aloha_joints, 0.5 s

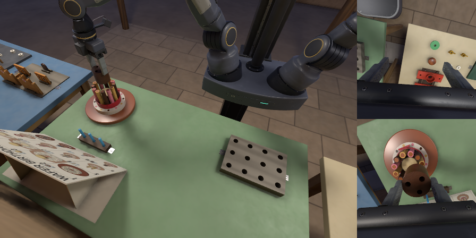R joints 31 25 -32 72 3 69 -40, 337 -623 239, 0 0 -100, 32 95 0, 56. L joints 17 3 -15 104 -18 64 -25, 330 438 265, 0 0 -100, 0 100 0, 110. Torso joints 579. Base. Camera 813 -169 659, -61 -16 -78, -28 96 3
[0.294, 0.045, -0.256, 1.815, -0.318, 1.117, -0.431, 1.00, 0.534, 0.435, -0.552, 1.257, 0.044, 1.209, -0.689, 0.51, 0.579, 0.000, 0.000, 0.000]

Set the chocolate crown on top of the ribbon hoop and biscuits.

[0.294, 0.045, -0.256, 1.816, -0.319, 1.116, -0.431, 1.00, 0.616, 0.495, -0.542, 1.241, 0.092, 1.152, -0.742, 0.50, 0.579, 0.000, 0.000, 0.000]
